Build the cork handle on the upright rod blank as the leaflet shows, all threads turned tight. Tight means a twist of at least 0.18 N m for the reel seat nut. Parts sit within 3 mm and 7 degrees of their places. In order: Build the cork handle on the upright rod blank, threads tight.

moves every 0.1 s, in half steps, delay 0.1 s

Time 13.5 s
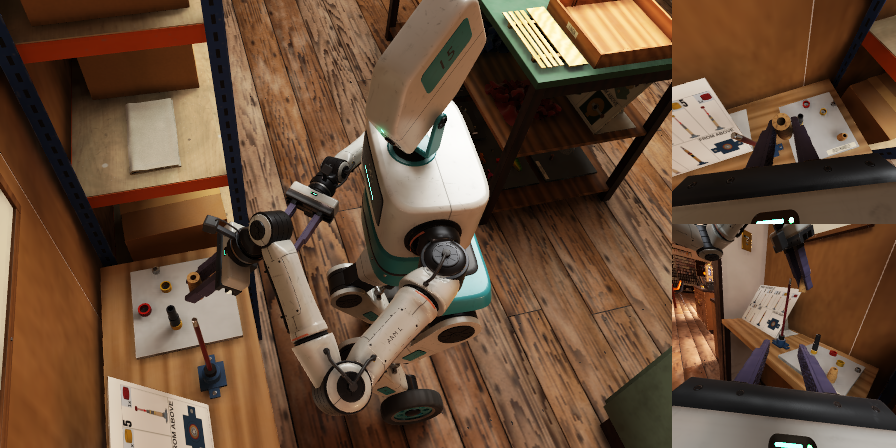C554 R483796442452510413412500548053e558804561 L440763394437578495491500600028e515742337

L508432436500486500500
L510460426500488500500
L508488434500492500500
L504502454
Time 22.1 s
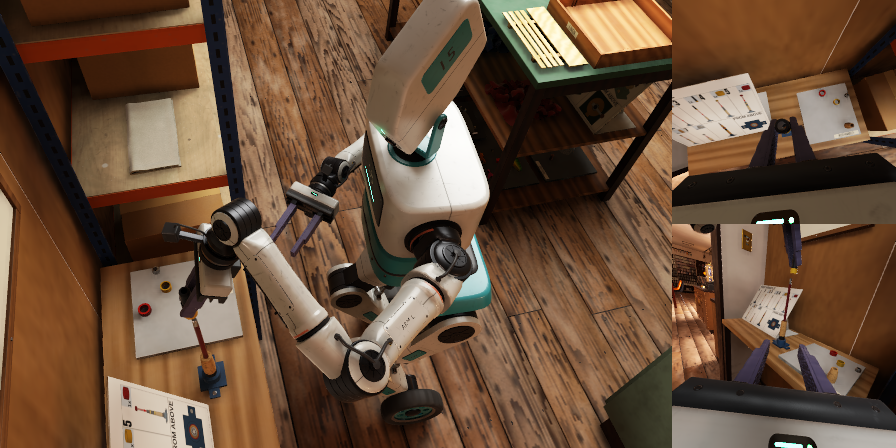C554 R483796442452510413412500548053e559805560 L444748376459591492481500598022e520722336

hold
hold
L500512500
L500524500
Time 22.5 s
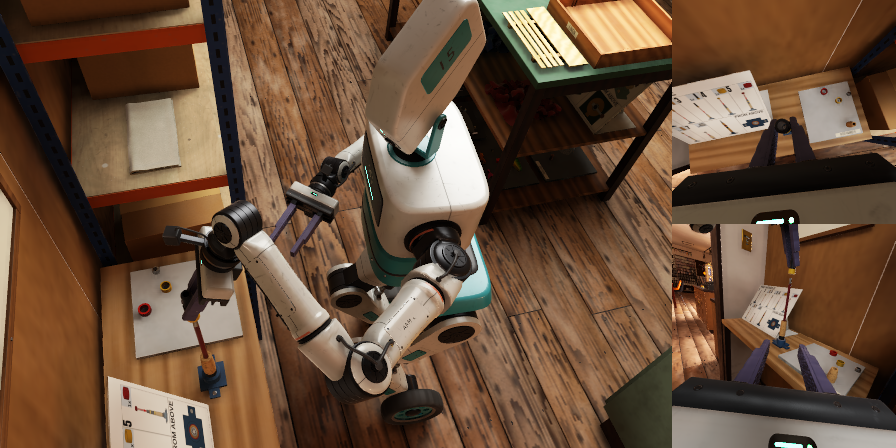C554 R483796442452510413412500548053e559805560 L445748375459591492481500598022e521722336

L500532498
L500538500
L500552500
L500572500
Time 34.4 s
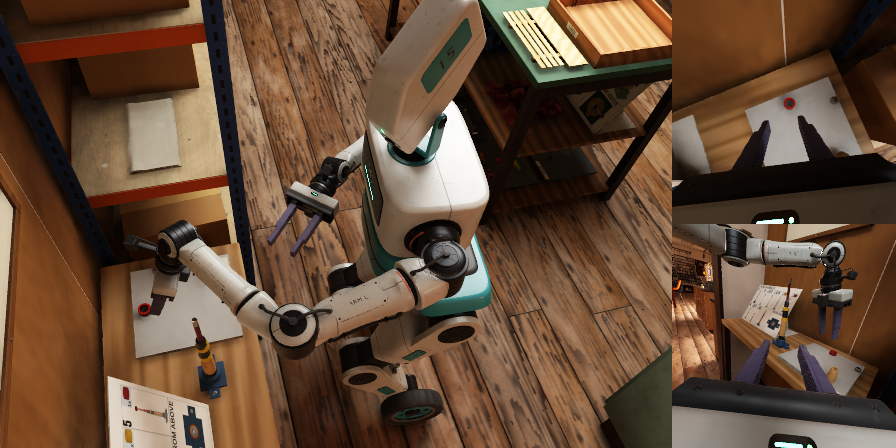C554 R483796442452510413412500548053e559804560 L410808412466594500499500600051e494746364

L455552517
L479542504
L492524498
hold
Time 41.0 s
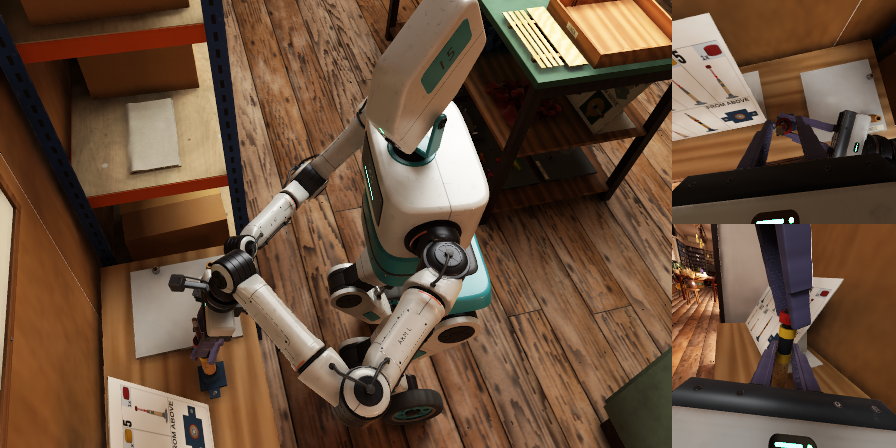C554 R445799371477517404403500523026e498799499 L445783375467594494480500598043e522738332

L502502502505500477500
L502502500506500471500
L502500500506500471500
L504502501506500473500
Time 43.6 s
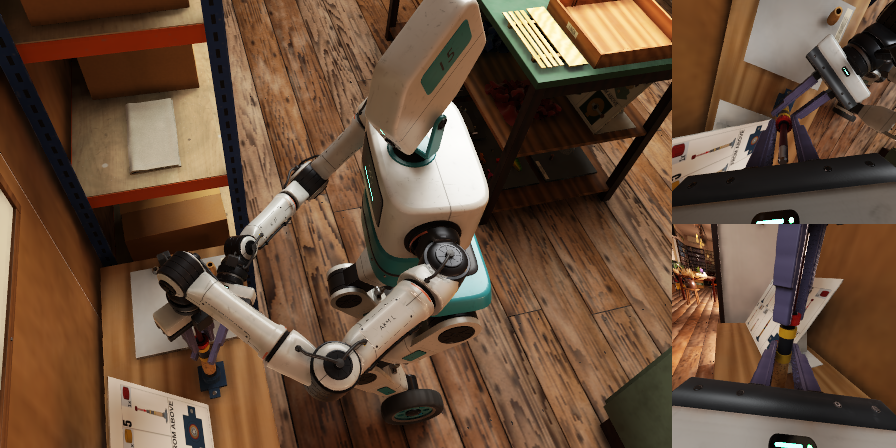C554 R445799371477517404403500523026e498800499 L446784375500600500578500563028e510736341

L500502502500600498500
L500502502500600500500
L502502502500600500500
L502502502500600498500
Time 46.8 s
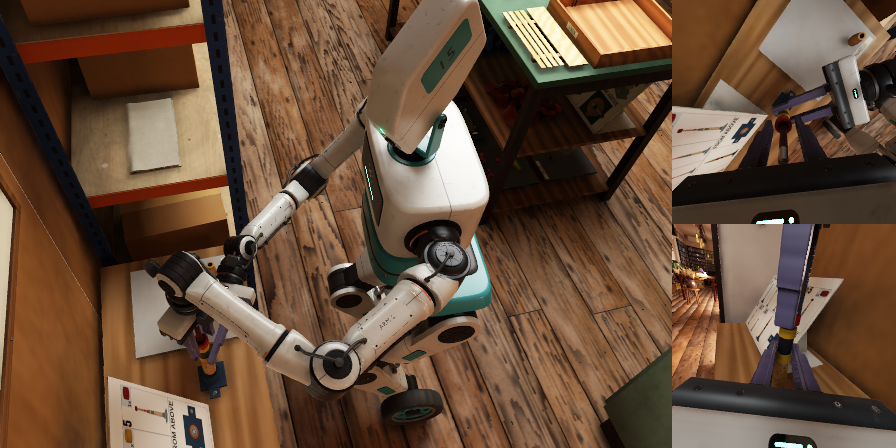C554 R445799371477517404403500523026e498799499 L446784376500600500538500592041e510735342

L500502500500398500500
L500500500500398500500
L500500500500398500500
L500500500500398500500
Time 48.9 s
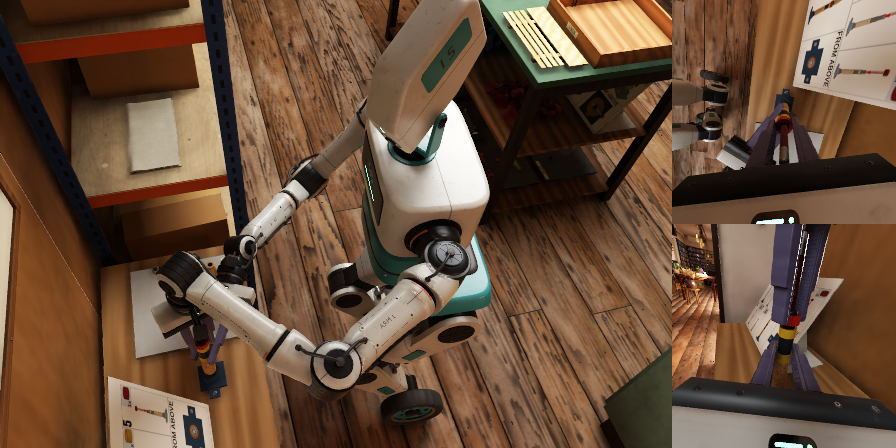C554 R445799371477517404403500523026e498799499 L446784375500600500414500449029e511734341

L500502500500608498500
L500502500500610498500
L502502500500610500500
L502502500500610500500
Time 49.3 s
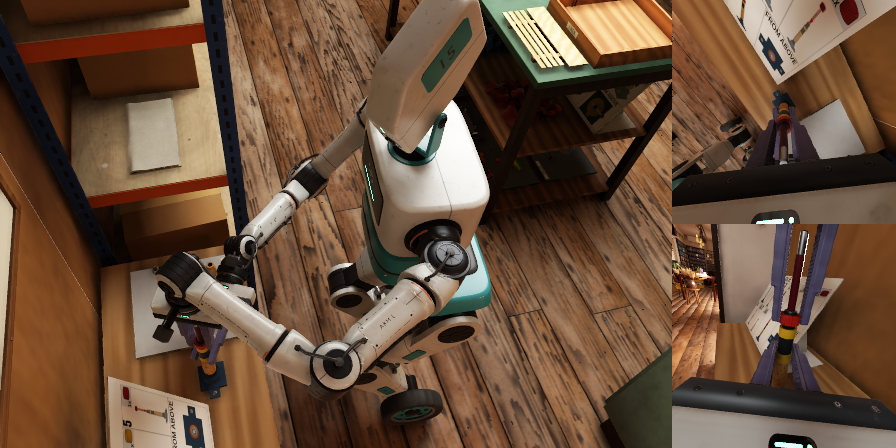C554 R445799371477517404403500523026e499799499 L446784375500600500404500527029e510735341

L502502500500610500500
L502502500500610500500e500492500
L502502500500610498500
L502502500500610498500
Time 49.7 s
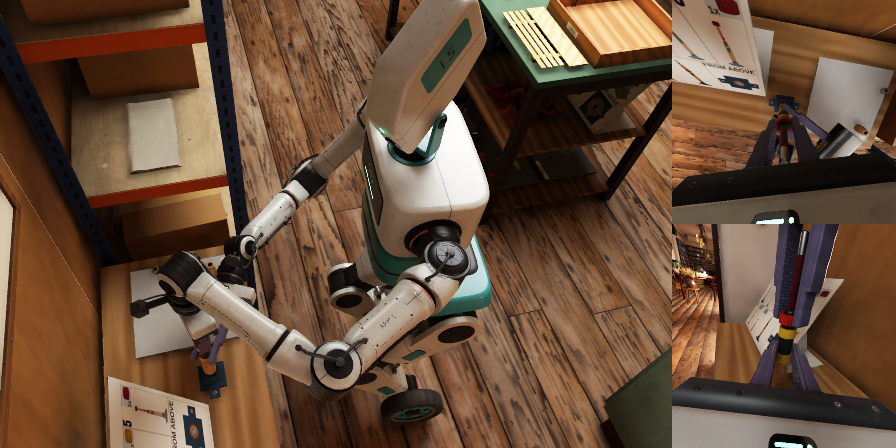C554 R445799371477517404403500523026e498799499 L446784375500600500455500589029e511735341

L502502500500610500500
L502500500500610500500
L502500500500610498500
L502502500500610498500
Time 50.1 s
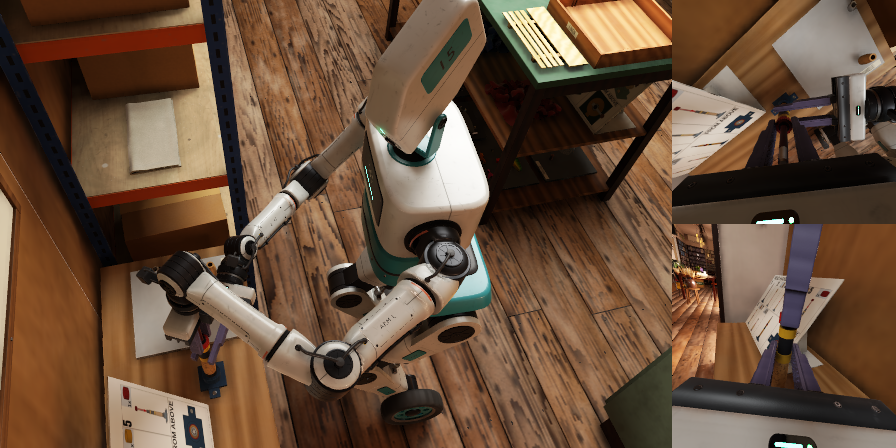C554 R445799371477517404403499523026e498799499 L446784376499600500536501593029e510735341

L502500500500610498500
L502500500500610498500
L500500498500610498500
L502500498500610498500
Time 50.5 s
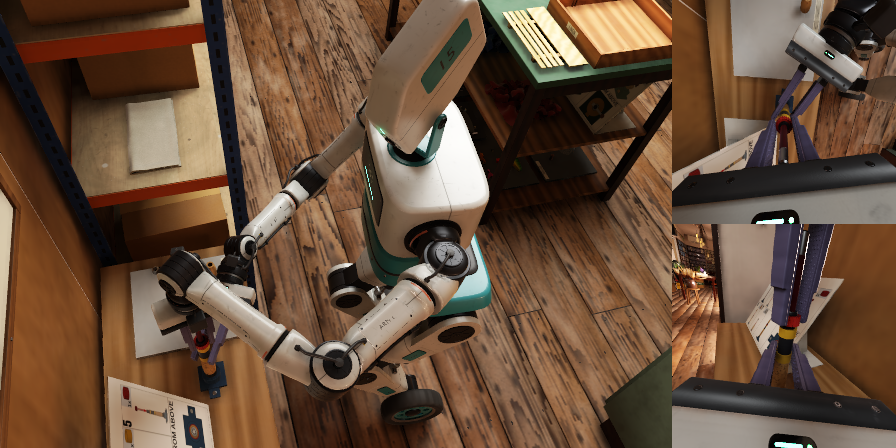C554 R445799371477517404403500523026e498799499 L446784376500600499593500536029e510735342

L502500498500610498500
L502500500500610498500
L500500500500608498500
L500500500500608498500
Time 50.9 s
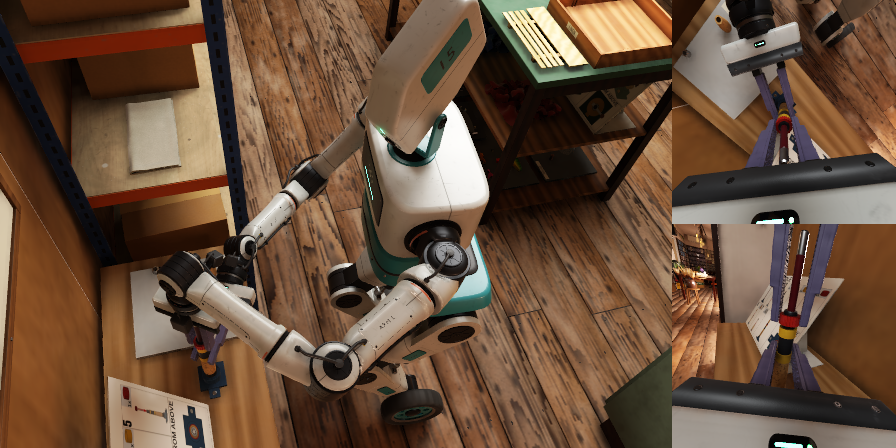C554 R445799371477517404403500523026e498799499 L446784376500600500589500455029e510736341

L502500500500610498500
L502500500500610500500
L500500500500610500500
L500500500500602498512e500492502
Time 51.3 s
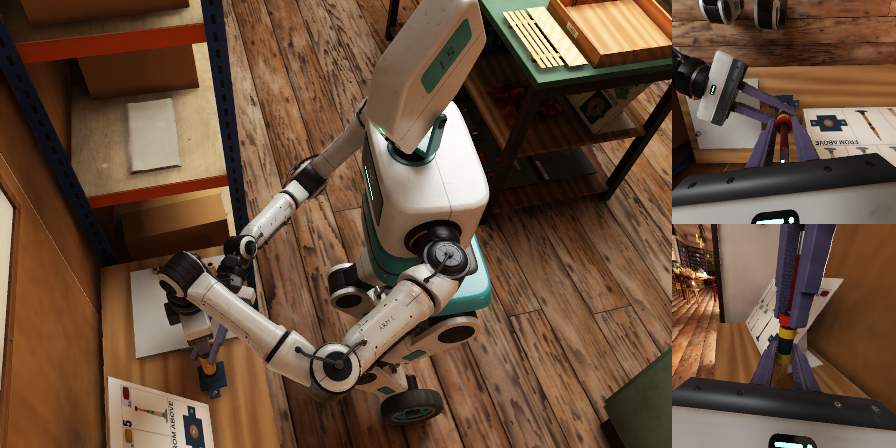C554 R445799371477517404403500523026e498799499 L446784376499600500527500404029e510736341

L500500500500564498500
L500500500500524500500
hold
L500500500500492500500
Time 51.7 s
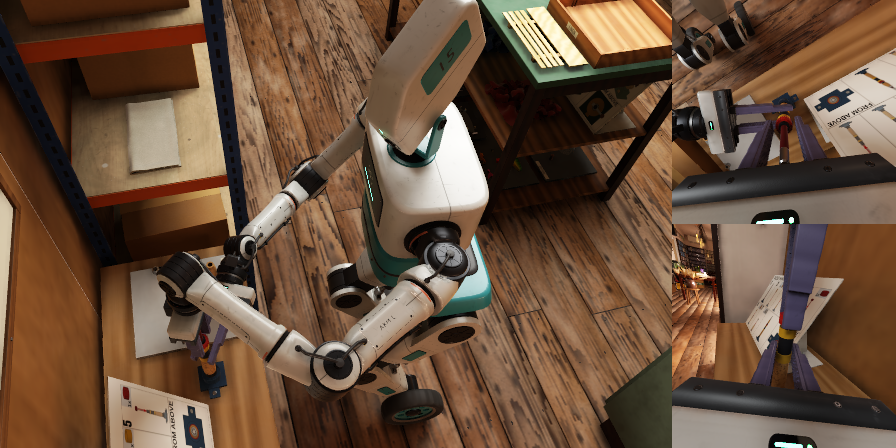C554 R445799371477517404403500523026e498800499 L446784376500600500488500401041e510735341

L500500500500452500500
L500500500500412500500
L500500500500394500500
L500500500500392500500
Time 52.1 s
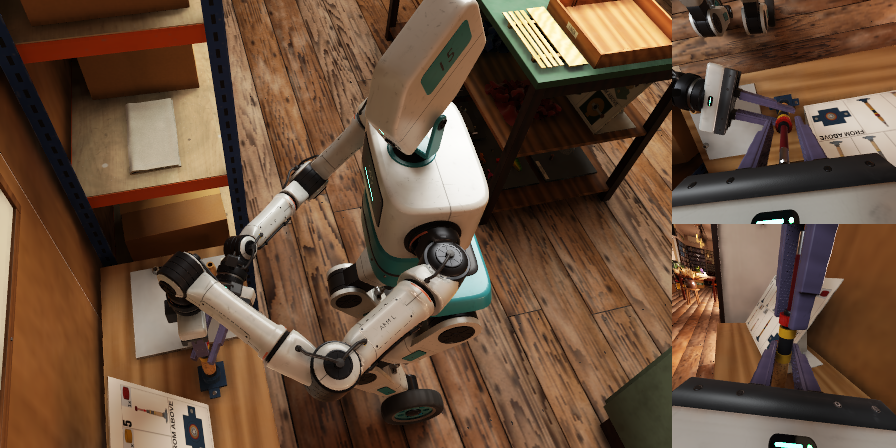C554 R445799371477517404403500523026e498800499 L446784376500600500532500405041e510735341

L500500500500392500500
L500500500500392500500
L500502500502390500500
L500502500502390500500
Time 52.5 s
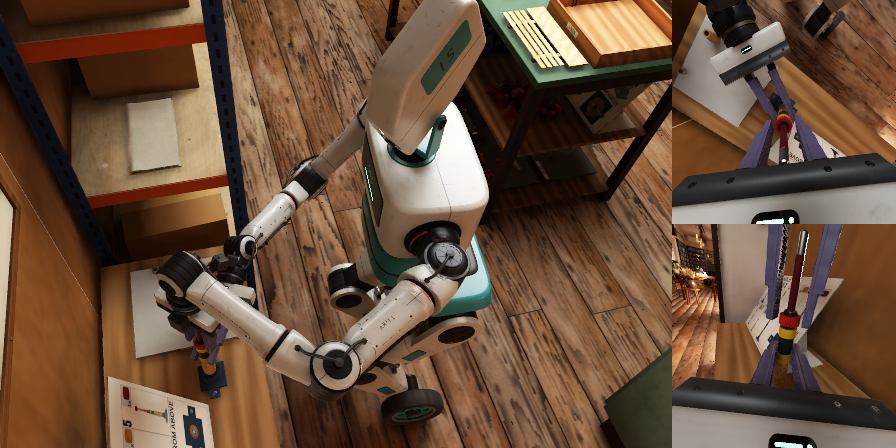C554 R445799371477517404403500523026e498800499 L446784376500600500595500469041e510736341

L500500500500392500500
L500498500500392500500
L500500500500392500500
L500500500500392500500
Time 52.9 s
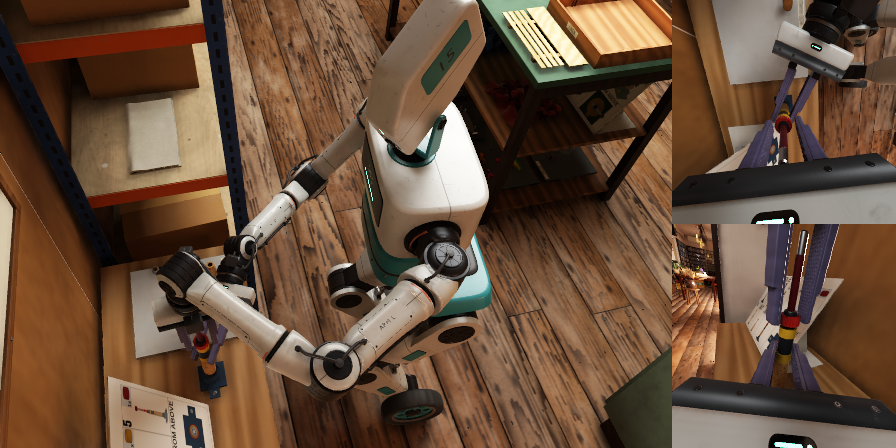C554 R445799371477517404403500523026e498800499 L446784376500600500592500540041e510736341

L500500500500390500500e502490498
L500500500500390500500
L500500500500392500500
L500502500500392500500
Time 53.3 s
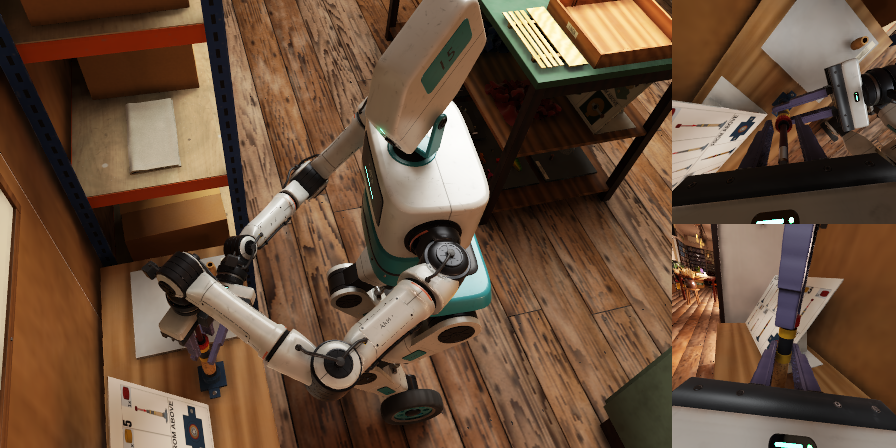C554 R445799371477517404403500523026e498799499 L446784376500600500523500597041e511735341

L500500500500392500500
L500500500500392500500
L500500500500390500500
L500500500500390500500
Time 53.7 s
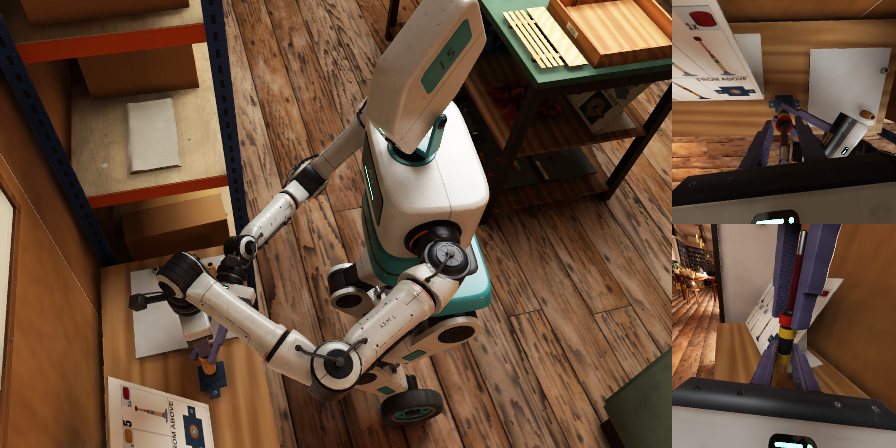C554 R445799371477517404403500523026e498799499 L446784376500600500444500583041e511735341

L500500500500392500500
L498500500500392500500
L498500500500392500500
L500500502500392500500
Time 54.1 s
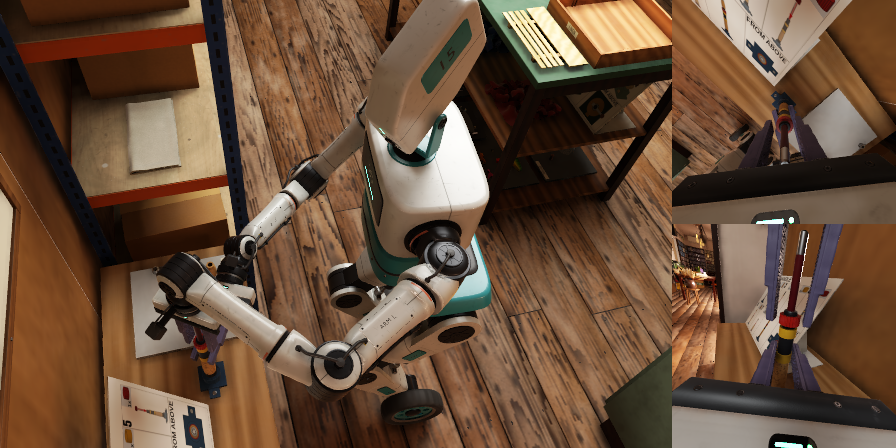C554 R445799371477517404403500523026e498799499 L446784375500600500403500526041e511735341

L500500500500390500500
L500500500500398500460
L500500500500432500500
L500500500500470498500
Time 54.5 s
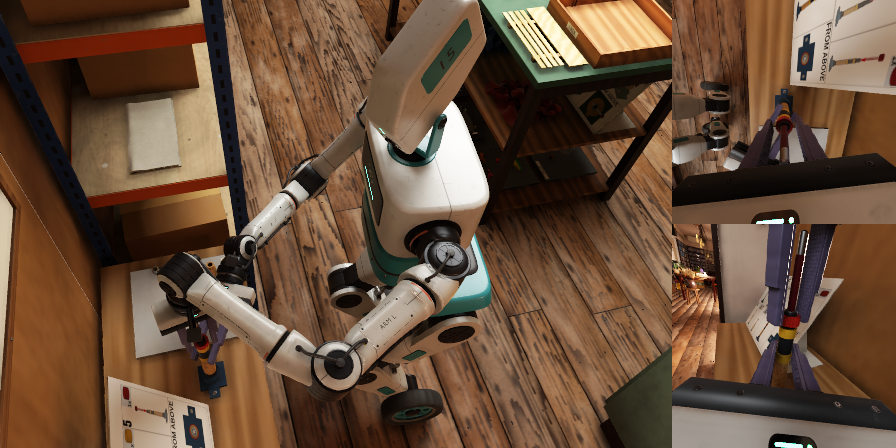C554 R445799371477517404403500523026e498799499 L446784375499600500413500451040e511735341

L500500500500490498500
hold
hold
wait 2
L502500500500546500500
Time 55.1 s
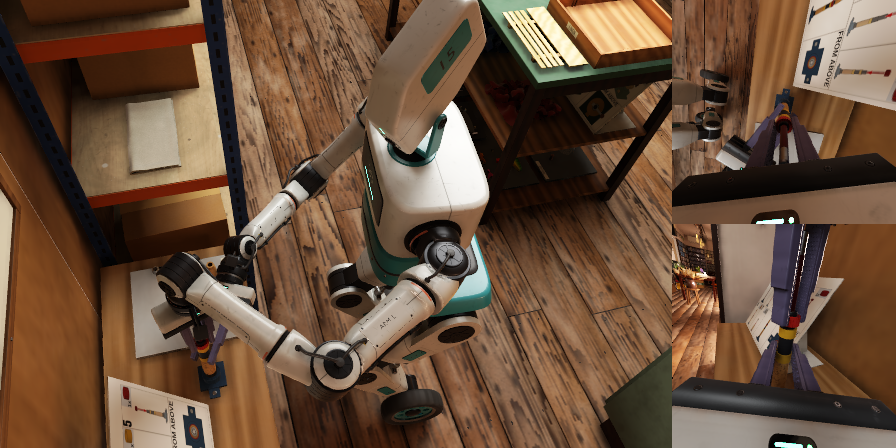C554 R445799371477517404403500523026e498799499 L446784375500600500417500445028e511735341

L502500500500592500500e500494500
L502500500500610498500
L500500500500610500500
L500500500500610500500
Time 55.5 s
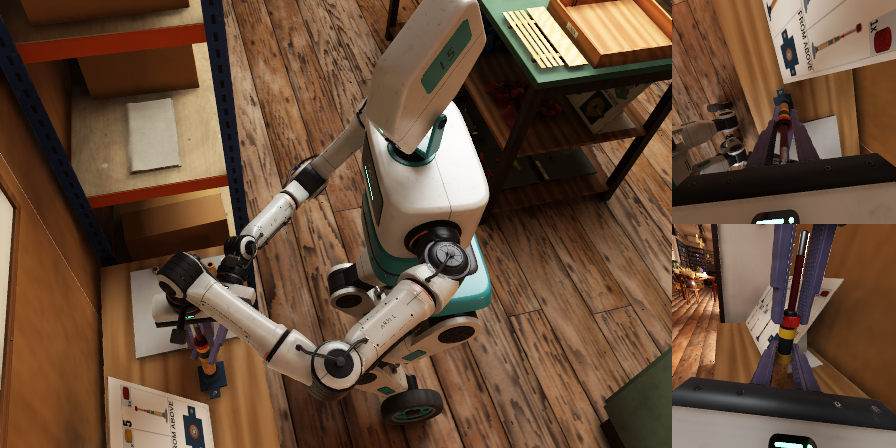C554 R445799371477517404403500523026e498799499 L446784375500600500400500496028e511734341

L502500500500610500500
L502500500500610500500
L502500500500610500500
L500500500500610498500
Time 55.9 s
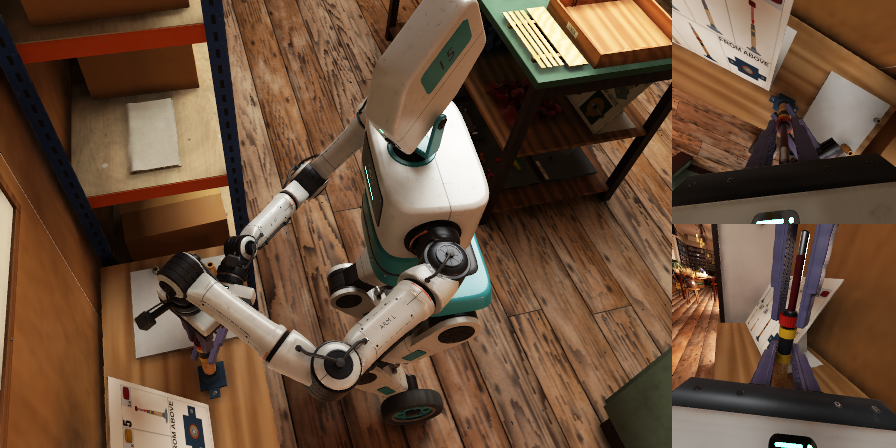C554 R445799371477517404403499523026e498799499 L446784375500600500438500578028e511735341

L502500500500610498500
L502500500500610500500
L502500500500610500500
L502500500500610498500
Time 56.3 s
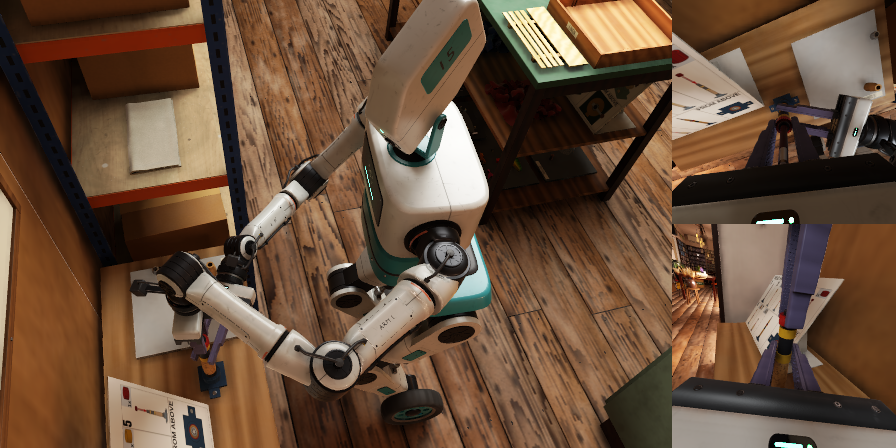C554 R445799371477517404403499523026e498799499 L446785376500600500516501599028e510736341

L502500500500610498500
L502500500502610498500e502494498
L502500500502610498500
L502500500500608498500
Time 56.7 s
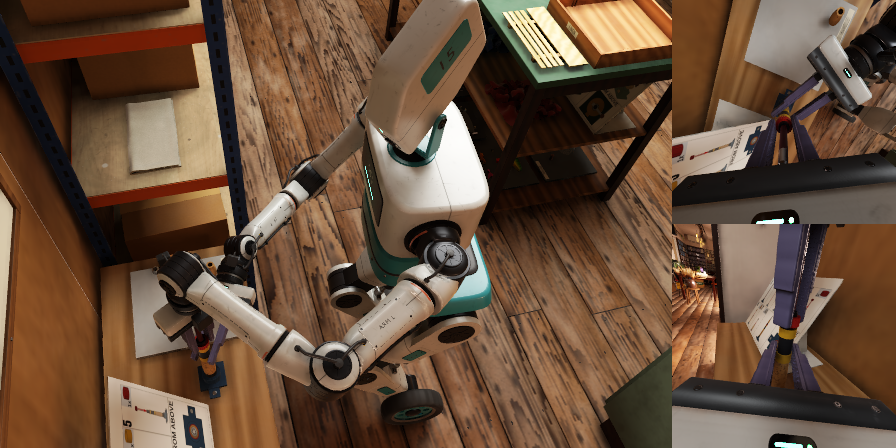C554 R445799371477518404403500523026e498799499 L446785376500600500584500554028e510735341

L502500500500608498500
L500500500500610498500
L500500498500610498500
L502500498500610498500
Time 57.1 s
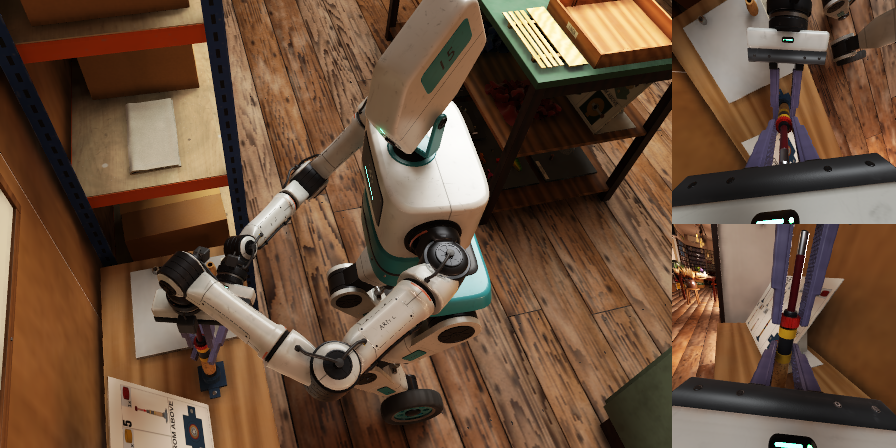C554 R445799371477517404403500523026e498799499 L446785376500600500597500475028e510736342

L502500498500610498500
L502500500500610498500
L500500500500610498500
L500500500500610500500
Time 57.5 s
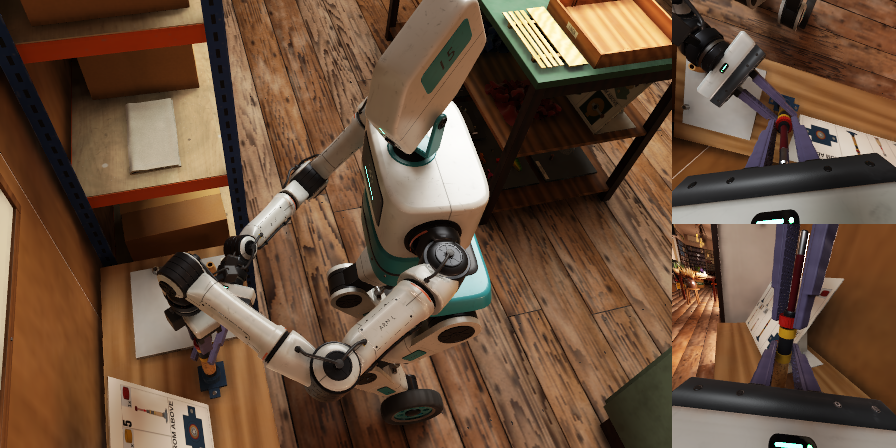C554 R445799371477517404403500523026e498799499 L446785376500600500556500417028e510736341

L500500500500602500512
L500500500500564500500
hold
hold
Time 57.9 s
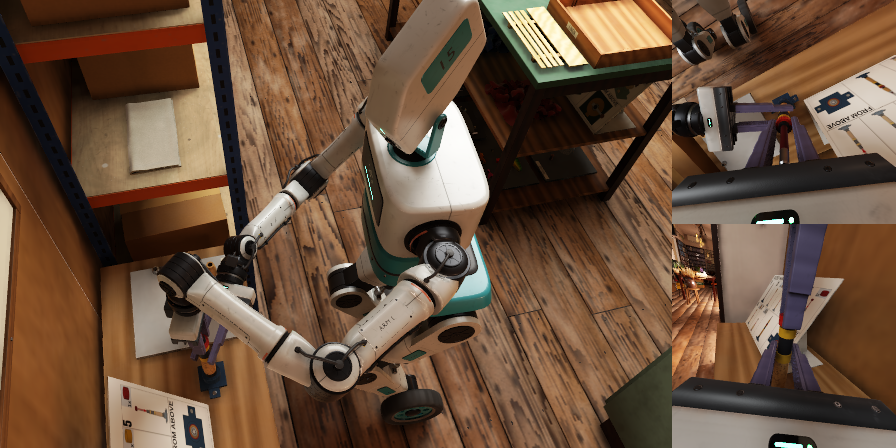C554 R445799371477517404403500523026e498799499 L446785376500600500489500401041e510736341

L500500500500492498500
L500500500500454500500
L500500500500414500500
L500500500500396500500e502496498
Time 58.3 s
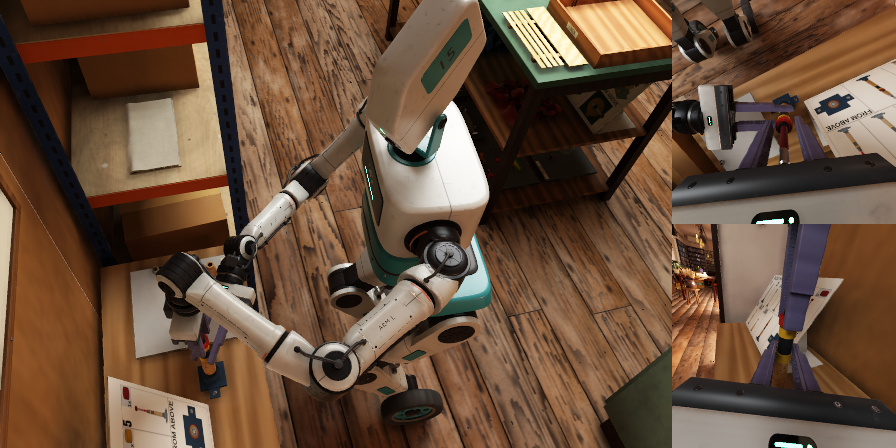C554 R445799371477517404403500523026e498799499 L446785376500600500504500400040e510736342

L500500500500392500500
L500500500500390500500
L500500500500390500500
L500500500500392500500
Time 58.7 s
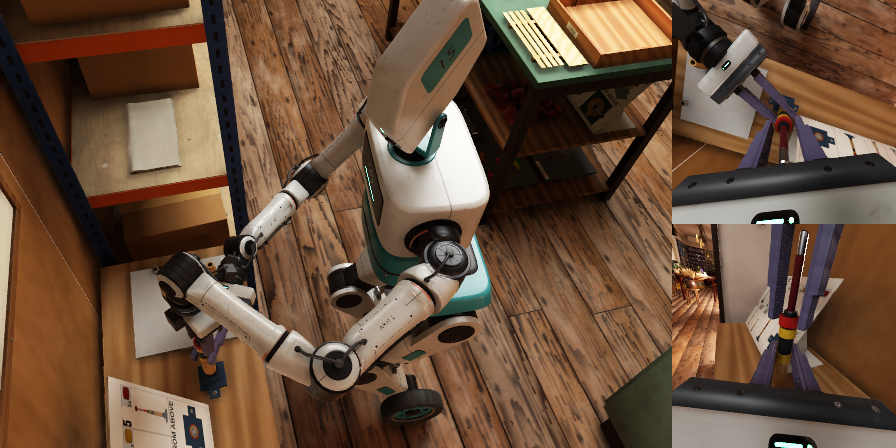C554 R445799371477517404403500523026e498799499 L446785375500600500575500434040e510736341

L500500500500392500500
L500500500500392500500
L500500500500392500500e502496498
L500500500500390502500
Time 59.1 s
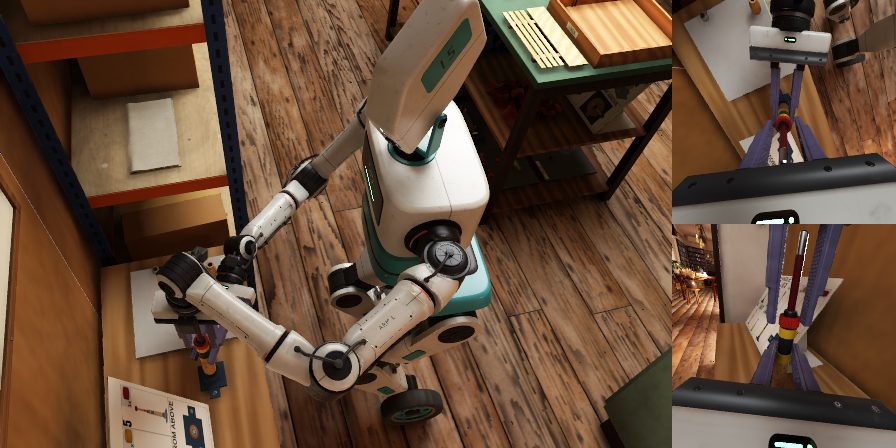C554 R445799371477517404403500523026e498799499 L446785376501600500598500520040e510736342

L500500500500390502500
L500500500500392500500
L498500500500392500500
L500500500500392500500
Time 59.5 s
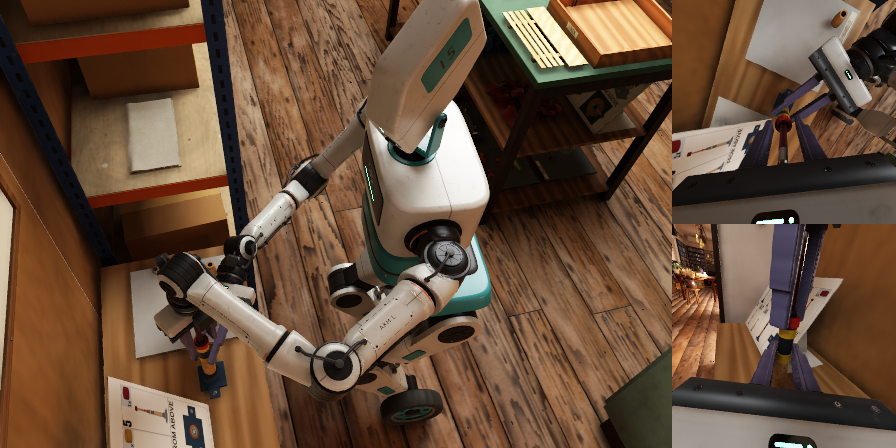C554 R445799371477517404403500523026e498799499 L446785375500600500560500580040e510736341

L500502500500392500500e502496498
L500502500500392500500
L500500500500390500500
L500498500500390500500
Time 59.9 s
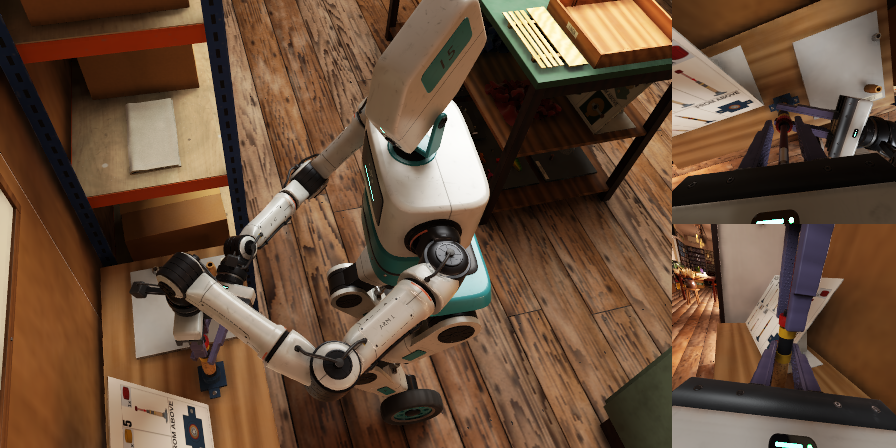C554 R445799371477517404403500523026e498799499 L446785375500600500473500596040e510735341

L500500500500392500500
L500500500500392500500
L500500500500392500500
L500500500500392500500e500494500
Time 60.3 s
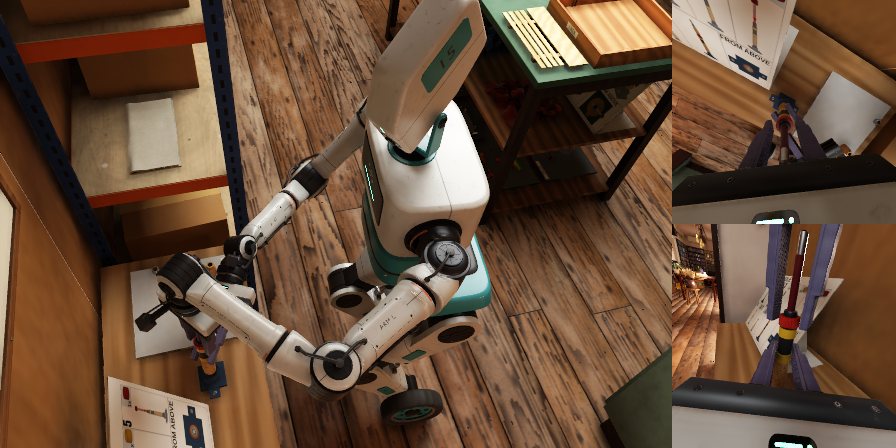C554 R445799371477517404403500523026e498799499 L446785375500600500411500545040e511735341

L500500500498392500500
L500500500500390500500
L500500502500398500460
L500500500500432500500
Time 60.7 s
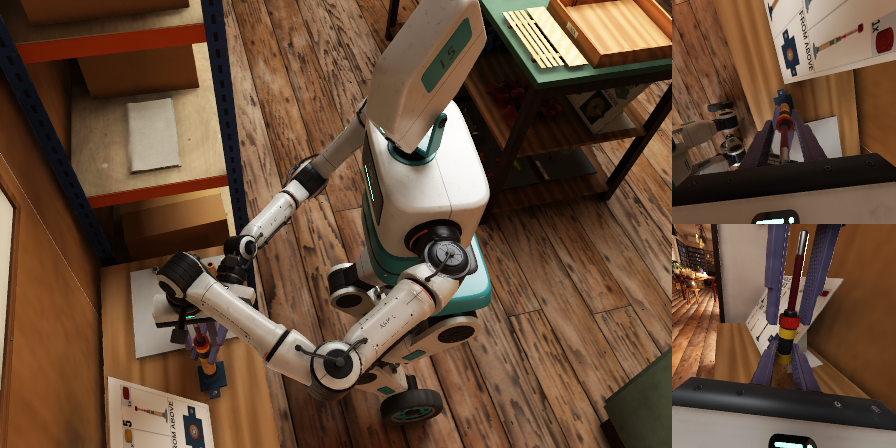C554 R445799371477517404403500523026e498799499 L446785375500600500403500475040e511735341

L500500500500470500500
L500500500500490500500
hold
hold
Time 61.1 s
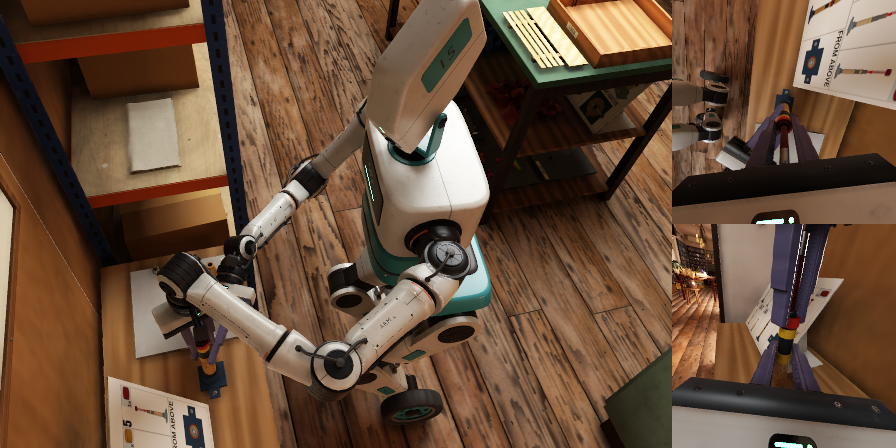C554 R445799371477517404403500523026e498799499 L446785375500600500417500445028e511735341

hold
hold
L500500500500546500500
L500500500500594500500
L500500502500610498500
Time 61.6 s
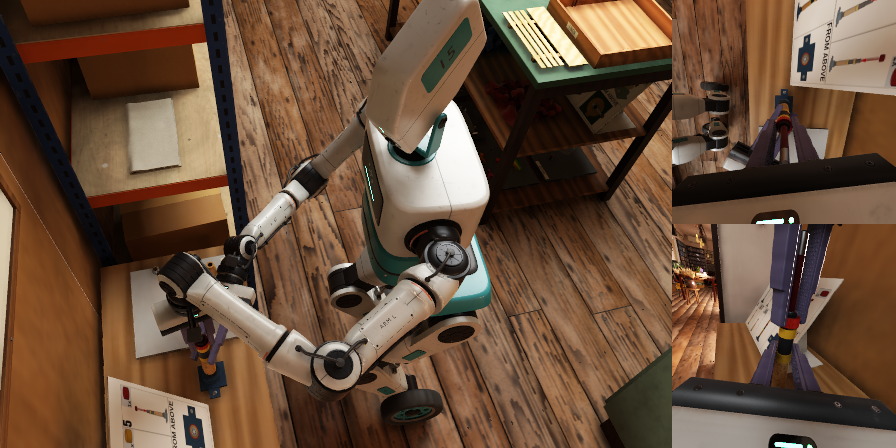C554 R445799371477517404403500523026e498799499 L446785375500600500403500476028e511735341

L500500502500608500500
L502500502500610500500
L502500502500610500500
L502500502500610498500
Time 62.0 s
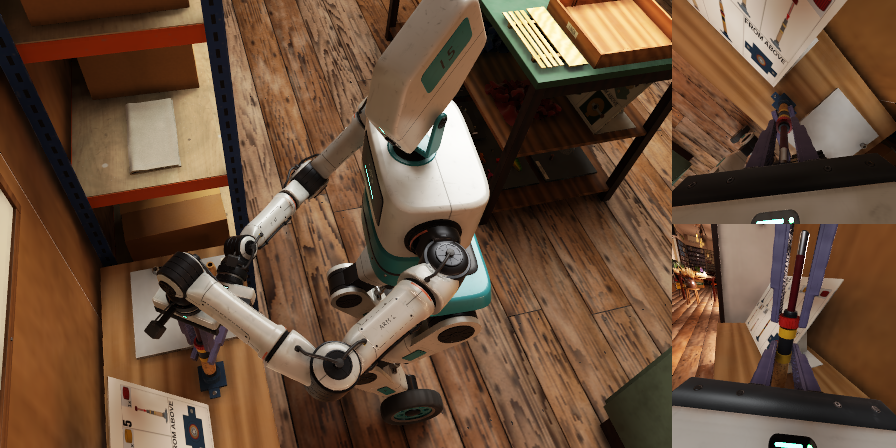C554 R445799371477517404403500523026e499799499 L446785375500600499417500555028e510735341

L502500500502610498500
L502500500502610498500e502498498
L502500500500610500500
L502500500500610500500
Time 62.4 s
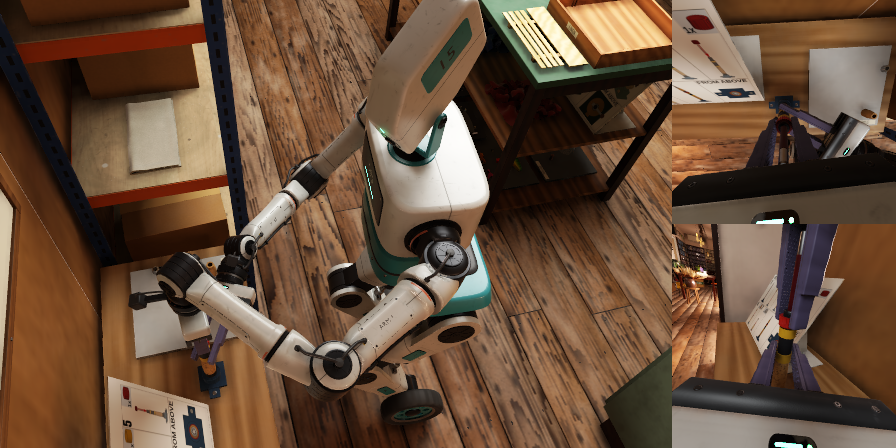C554 R445799371477517404403500523026e498799499 L446785376499600499485501599028e510735341

L502500500502610498500
L502500500502610498500
L502500500500610498500
L502500500500610498500
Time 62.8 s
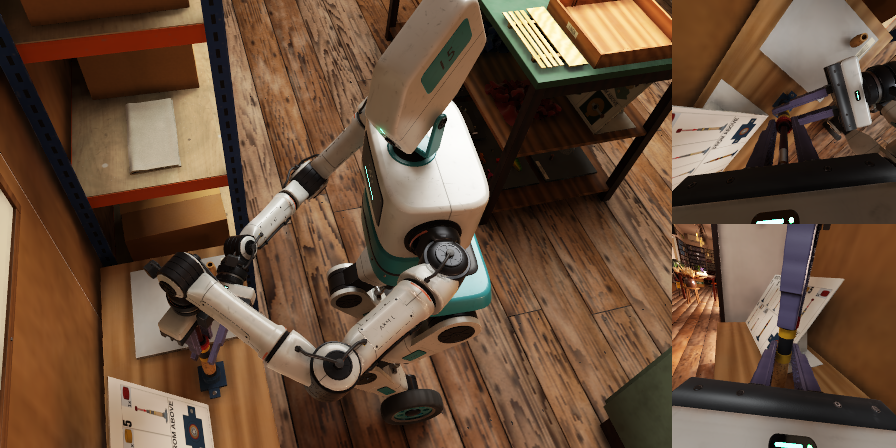C554 R445799371477518404403500523026e498799499 L446785376499600499563501577028e510736341

L502500500500610498500
L502500498500610498500
L502500498500608498500
L502500498500608498500
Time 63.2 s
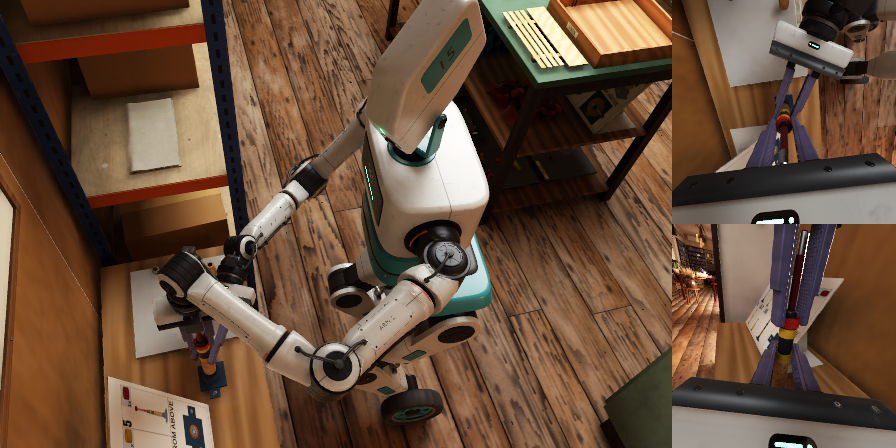C554 R445799371477518404403500523026e498799499 L446785376499600500600501506028e510736341

L502500498500610498500e500494500
L500500500500610498500
L500500500500610498500
L500500500500610498500
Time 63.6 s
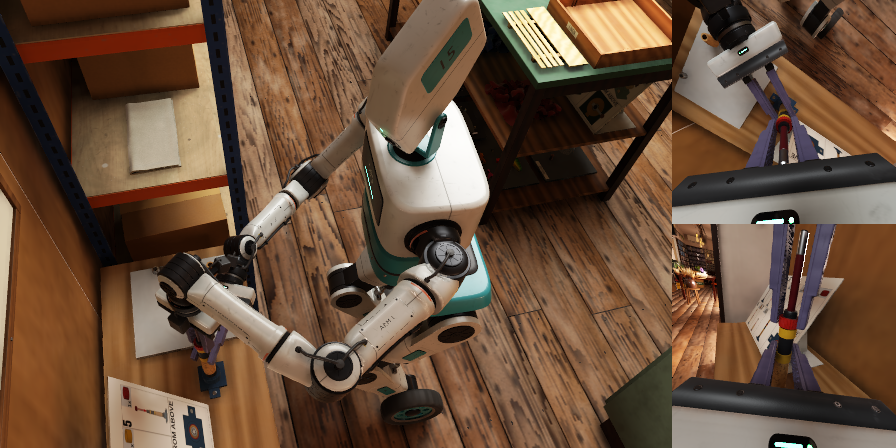C554 R445799371477518404403500523026e498799499 L446785376500600500578500438028e511736341

L500500500500610500500
L500500500500610500500
L500500500500602500513
L500500500500564500500
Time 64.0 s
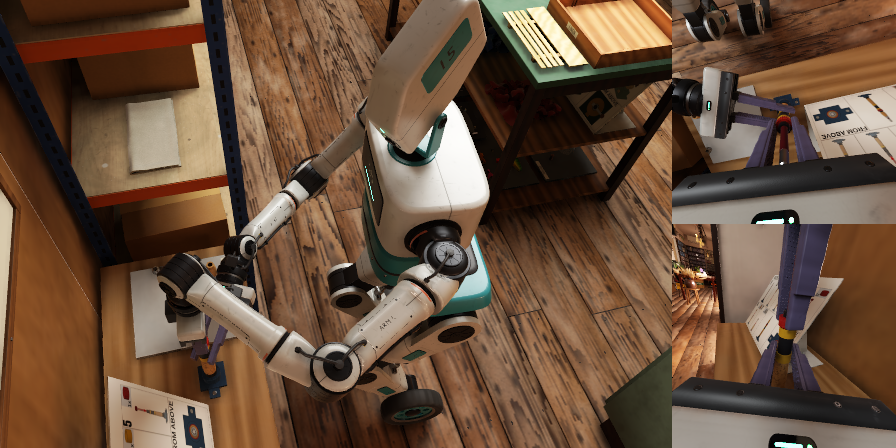C554 R445799371477517404403500523026e498799499 L446785376500600500507500400028e510736341

hold
hold
L500500500500500500500
hold
L500500500500492500500
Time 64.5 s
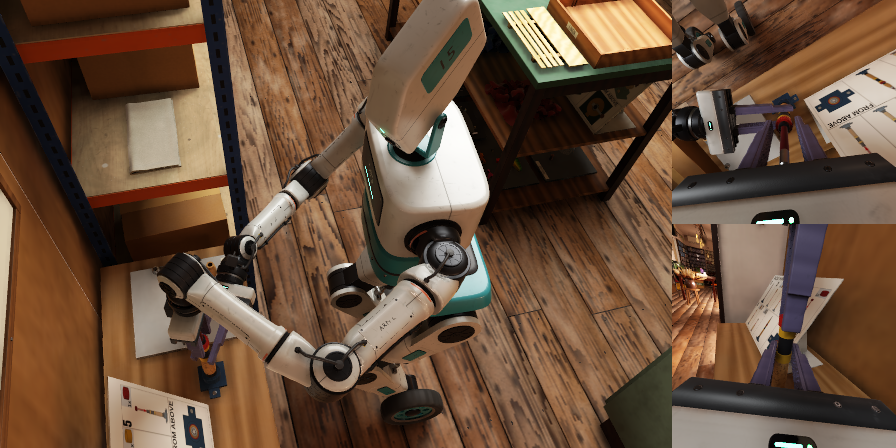C554 R445799371477517404403500523026e498799499 L446785376500600500489500401041e510736341

L500500500500456500500
L500500500500418500500
L500500500500402500500
L500500500500398500500
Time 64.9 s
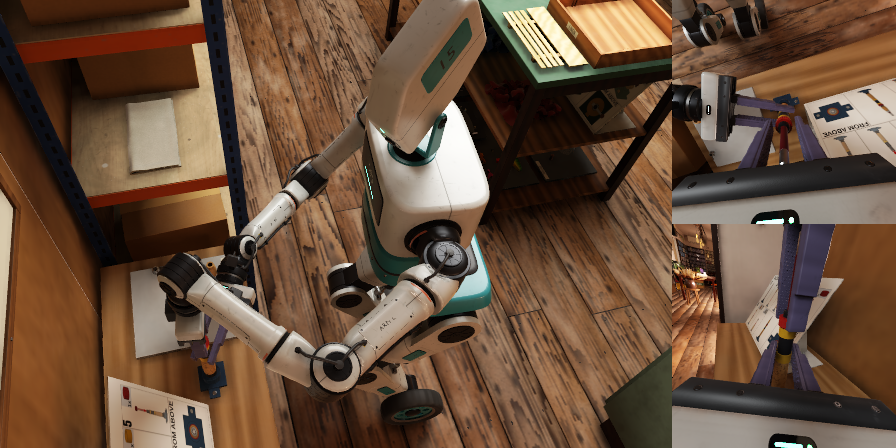C554 R445799371477517404403500523026e498799499 L446785375500600500521500402041e510736341

L500500500500396500500e500496500
L500500500500398500500
L500500500500398500500
L500500500502396500500
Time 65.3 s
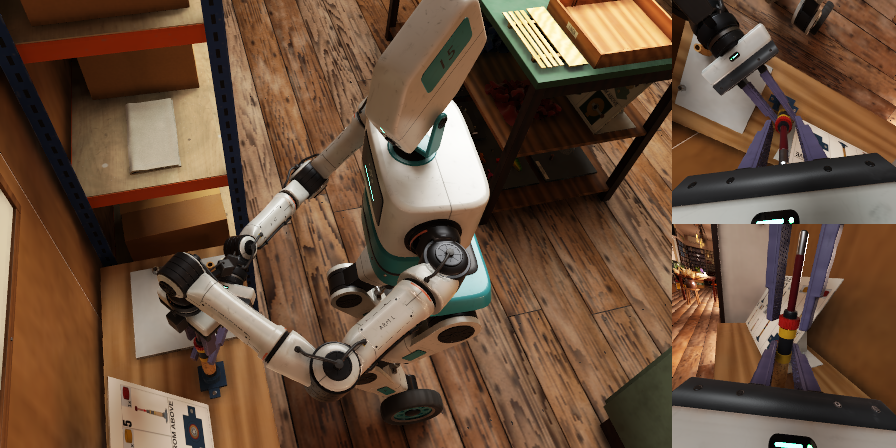C554 R445799371477517404403500523026e498799499 L446785375500600500583500445041e510736341

L500500500502396500500
L500500500500398500500
L500500500500398500500e500494500
L498500500500398500500
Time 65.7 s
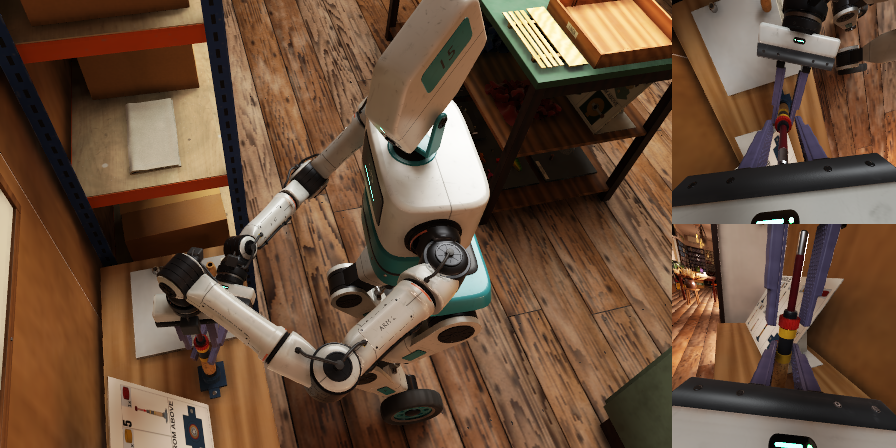C554 R445799371477517404403500523026e498799499 L446785375500600500598500519041e510736341

L498500500500398500500
L500502500500398500500
L500500500500396500500
L500500500500396500500
